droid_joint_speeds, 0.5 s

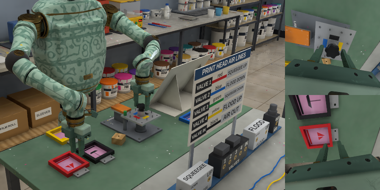R joints 75 44 -94 63 -117 82 -102, 534 -374 101, 1 0 -100, 99 15 1, 32. L joints 69 14 -80 78 102 -108 7, 480 45 139, 0 0 -100, 100 1 0, 56. Torso joints 479. Base. Camera 1481 -1060 830, -62 68 -39, 73 68 3

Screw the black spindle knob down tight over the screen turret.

[0.00, 0.00, 0.00, 0.00, 0.00, 0.00, 0.00, 0.71, 0.09, 0.01, -0.13, -0.01, 0.05, 0.11, 2.21, 0.49, 0.000, 0.000, 0.000, 0.000]
